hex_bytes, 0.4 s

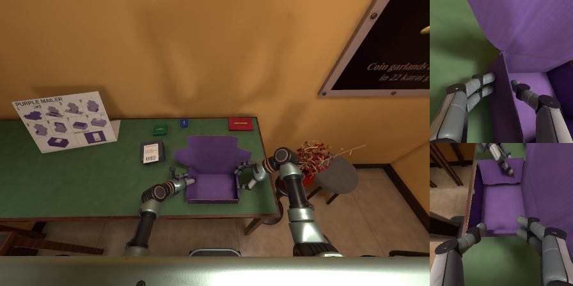R 111 694 318, -66 75 -1, -1 0 100, 50, tips 0 -34 146, 12 33 147, -12 33 147. L -124 764 359, 44 64 62, 89 -39 -23, 26, tips 0 22 145, 12 -19 146, -12 -21 147. Base. Head 0 53. Camera 817, 0 80 60, 100 0 0

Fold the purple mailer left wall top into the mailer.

8008008008008008009AD8008008008008008008008008008136D3756800800800CD380081780B8007E68028008008008176AD7FC800800
